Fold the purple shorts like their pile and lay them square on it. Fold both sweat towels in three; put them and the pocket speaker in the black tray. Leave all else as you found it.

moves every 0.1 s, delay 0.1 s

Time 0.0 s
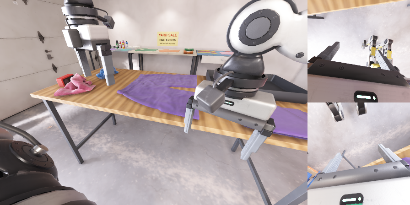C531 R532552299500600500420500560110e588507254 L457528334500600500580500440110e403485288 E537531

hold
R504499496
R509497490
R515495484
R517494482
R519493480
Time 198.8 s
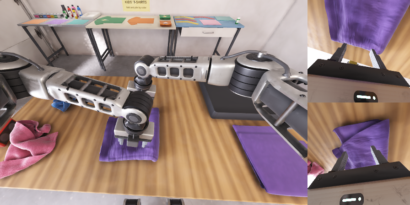C548 R481605342481598501598519497070e556539311 L479605297481598501598519496070e420538307 E500548

R521505505500500496500 L522505500499499496500
R520505505500499497500e509497500 L520505499499499497500
R519505505500500497500 L519505499500500497500
R518505504500500497500 L519505499500500497500
R517505503500500497500 L517505499500500497500
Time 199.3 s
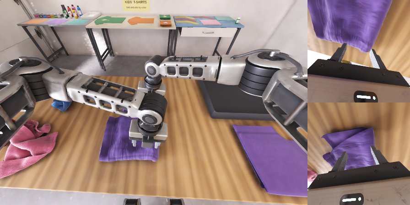C548 R493608345487599501599513497070e562538310 L491608297487599500599513496070e428541309 E500548

R515506503 L515505499
R513505503500500498500 L513505500500500498500
R511504503 L511505500500499498500
R506502502500499499500 L506503500
hold
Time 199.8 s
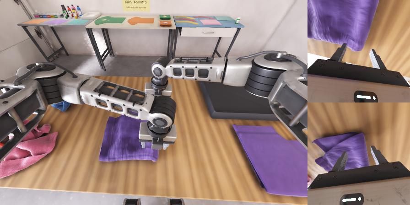C548 R500610346491600501600509497070e565539310 L499610297491600500600509497070e433544309 E500548

hold
hold
R500502500 L500501500
R500504500 L500503500
R500506500 L500505500
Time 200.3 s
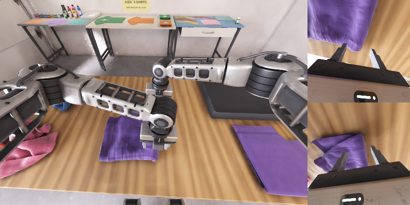C548 R501611347491600501600509498070e566539310 L499611297491600500600509497070e434545309 E500548

R500506500 L500506500e502500500
R500506500 L500506500
R500505500 L500505500
R500506500500501500500 L500506500
R499506500 L500506501
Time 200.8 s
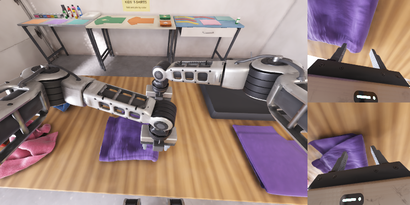C548 R501614347491600501600509498070e565541310 L499614296491600500600509497070e434545309 E500548

R499506500 L500506500500501500500
R500506500 L500505500
R501506500 L500506500
R500506500 L500506500
R500505501 L500506500
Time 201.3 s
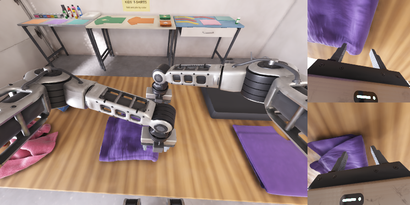C548 R501617347491600501600509497070e565542309 L499617297491600500600509497070e434547309 E500548

R500505500 L500505500
R500506500 L500505500
R500506500 L500506500
R500506500 L500506500
R500506500 L500506500
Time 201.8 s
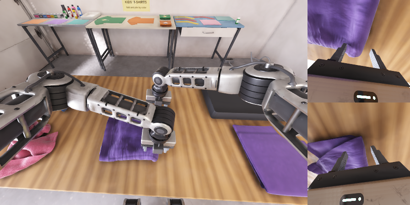C548 R501620347491600501600509497070e564544309 L499620297491600500600509496070e435549308 E500548

R500506500 L500505501
R500505501 L500505501
R500506501 L500506500
R500506500 L500506500
R500506500 L500506500
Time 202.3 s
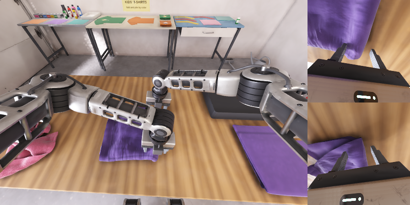C548 R501624347491600501600509497070e563546309 L499623297491600500600509496070e435550308 E500548

R500505500 L500505500
R500505500 L500505500
R500505500 L500505500
R499505500e496499501 L500505500
R499504500 L500504500
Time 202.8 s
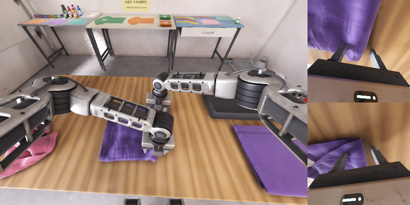C548 R501626347491600501600509497070e562548309 L499626297491600500600509496070e435552307 E500548

R500504500 L500504500
R501505500 L500505500
R500505500 L500506500
R500505500 L500506500
R500500500 L500500500
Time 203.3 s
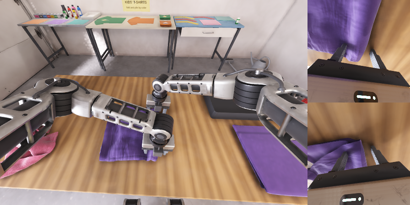C548 R501628347491600501600509497070e561548309 L499628297491600500600509497070e436553307 E500548

hold
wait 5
R500502500
L499502500
R500502500 L499503500
R500502500
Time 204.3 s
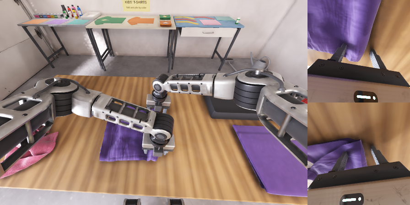C548 R501628347491600501600509497070e562548309 L499628297491600500600509496070e436553307 E500548

R500503500
R500503500499500499493 L500503500500500499493
R499503500 L499503500
R498503500500500499486 L497503500500500500490
R498503500 L496503500
R498503500500500499493 L496503500500500499493
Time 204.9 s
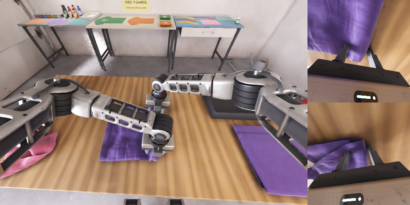C548 R500628347491600500600509497056e561548309 L499628297491600501600509496056e435553307 E500548

R497503500 L495503500
R497504500500500499493 L496503500500500499493
R496504500 L495503500
R497504500499501499493 L496503500499500500493
R496503500 L495503500
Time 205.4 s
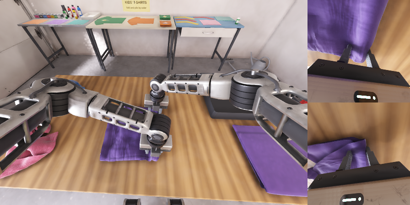C548 R498628347491600501600509497042e559549309 L497628297491600501600509496042e433553307 E500548

R496504500500500500492 L495503500499500499492
R496504500 L494503500
R496504499500500499493 L494504501500500500492
R495504499 L494503501
R496504500499500499492 L494503501500499500492
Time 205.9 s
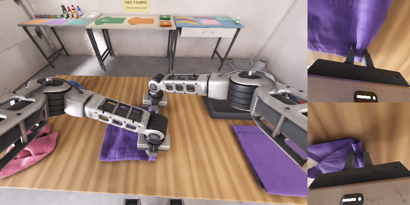C548 R496628347491600501600509496022e557549309 L495628297492600501600508496021e431553307 E500548

R496503500 L494503500
R495504500500500500492 L494503500499500500493
L494503500499500501500
R497504499500500500494 L496503501499500501495
R498504499500500500494 L497503500500500501495
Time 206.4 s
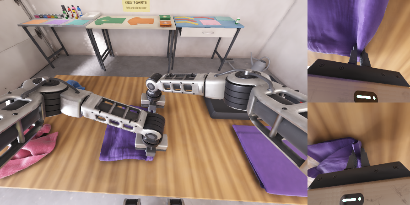C548 R495627348492600501600508496012e555549309 L493628297492600501600508496010e429552307 E500548

R498504500500500500494
R499504500
hold
hold
R499503500
L498504501
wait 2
R498500500 L496499501
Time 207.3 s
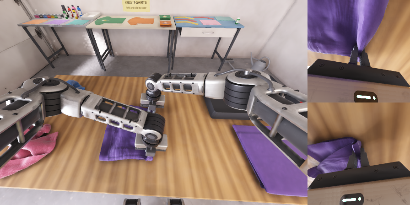C548 R494627347492600501600508496011e555548309 L493628297492600501600508496008e429552307 E500548

R496495500499499500500 L494495501
R494492500 L493491501499499500500
R494489500 L493488500
R495487500 L494487500
R495486500 L495487500
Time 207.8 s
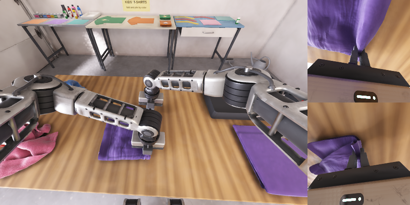C548 R492623347492600500600508497011e554547309 L490623297492600500600508497007e426550306 E500548

R495486500 L494485501
R494485500 L493484501
R494484501 L494484501
R494484500 L495483500
R495483500 L494482500500500499500
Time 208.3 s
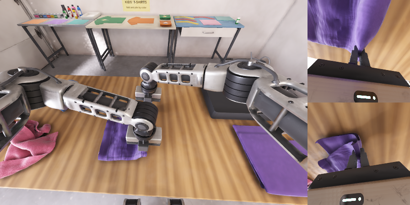C548 R489615347492600500600508497011e553543310 L487615298492600500600508497007e422546306 E500548

R494482500 L494482500
R494481500499499499500 L494481501e492486500
R494480500 L495480500
R495478501500500499500 L495479500500500499500
R495478500e495485502 L494478500
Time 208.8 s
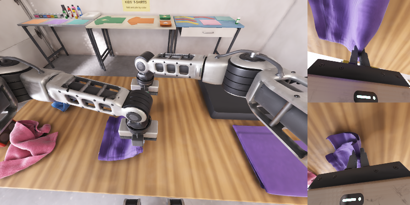C548 R486605347493600499600507498011e551539311 L484605297493600500600507497007e418540306 E500548

R494476500500500498500 L494476500499500499500
R495475500 L494474500499500498500
R495474500500500498500 L495474500500500498500
R495473500500500497500 L495474500500500498500
R495473500500500497500 L495474500500500498500
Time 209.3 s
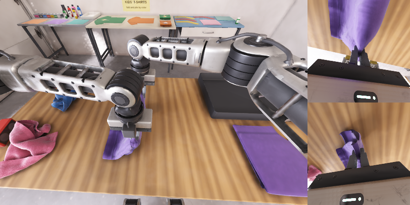C548 R483592347496600500600504497011e548531311 L481591298496600500600504497007e412533305 E500548

R495474500500500498500 L495474501500500498500
R496475500500500498500 L497475500500500498500
R498477500 L498477500e494484497
R501478501500501499500 L498479500500501499500
R504480500500503500500e503486499 L499480500500503500500
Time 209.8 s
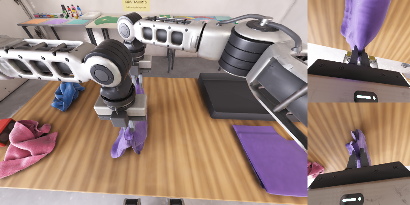C548 R482578347500600500600500497011e544524311 L479578298499600500600501497007e408526303 E500548

R509481499500506500500 L499481500499506500500
R514481499500509500500 L499481501500509500500
R519481499499513500500 L497482502500512500500
R522483497499515500500 L497483502500514500500
R523485496500516500500 L496484503500516500500
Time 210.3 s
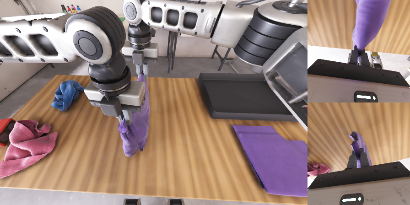C548 R488568347499600499598500481010e549518310 L478568298500600499598500481007e407520302 E500548

R523487495500516500500 L496487504500517500500
R522489495500516500500 L496490504500516500500
R520492495500515500500 L496493505500515500500
R519495494499514500500e519495497 L497494505500514500500
R518497493499514500500e519494496 L497496506500514500500
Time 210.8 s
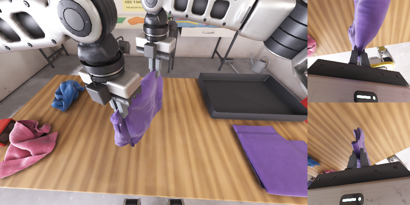C548 R500563344499600500589501454010e562515309 L476563300500600500589500454007e405519300 E500548

R517497493500514500500 L497497506500514500500
R516497493500513500500 L497497507500514500500
R515497493500513499500 L497497507500514500500
R515497492500513499500 L497497507500514500500
R514497491500514500500 L497498508500514500500
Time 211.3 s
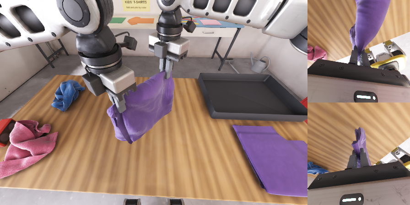C548 R509561341500600500574500433010e572513307 L475561304500600499574500433007e404520300 E500548

R514497491499514500500 L498498508500513500500
R513498491499513500500 L499498508501513500500
R512498490500513500500 L499497509501513500500
R512498490500513500500 L499498509500514500500
R512498490500513500500 L499498509500513500500e500494499
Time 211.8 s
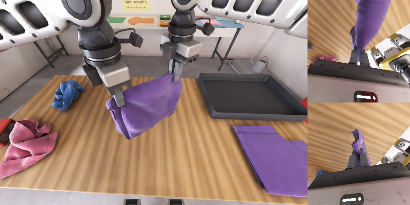C548 R516560336499600500555500417009e580512304 L474560308500600500556500417007e404521300 E500548

R510498490500512500500 L500499509500513500500e500488498
R509498490500512500500e511495493 L500498509500512500500e502491500
R509499490500512500500e510495493 L500498509500512500500e502497501
R508499490499512500500 L500499509501512500500
R508499490499511500500 L501499509501512500500
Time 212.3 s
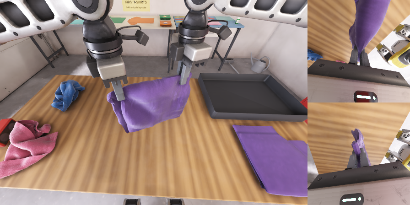C548 R521560330499600500535501406009e587510301 L474559313500600500535500406007e404518300 E500548

R507499491500511500500 L502499509500511500500
R506499491500511500500 L502499508500511500500
R505499491500510500500 L502499508500511500500
R505499491500510500500 L502499508500510500500
R505500491500509500500 L502500508500509500500
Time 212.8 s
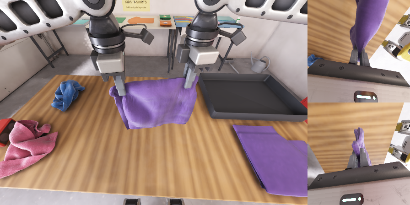C548 R524559325499600500516501401009e591510298 L474559318500600500515500401007e406519301 E500548

R504500492500509500500 L502500507500509500500
R503500493500509500500 L502499507500509500500
R502499493499508500500 L502499507501508500500
R502499493499507500500 L502500506501507500500
L501500503500504500500
